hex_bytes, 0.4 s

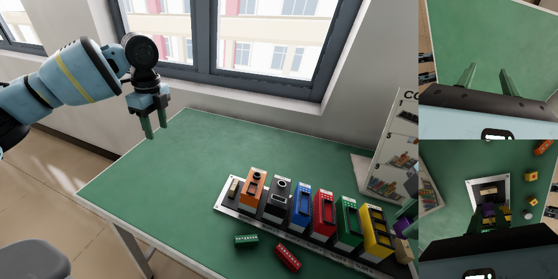R 377 331 175, 0 100 0, -36 0 -93, 25. L -153 290 435, 0 100 1, 43 -1 90, 53. Base. Camera 437, 0 60 80, 100 0 0

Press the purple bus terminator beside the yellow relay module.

7D683E9AC80A8018B5FFF800800800800800800850800800800
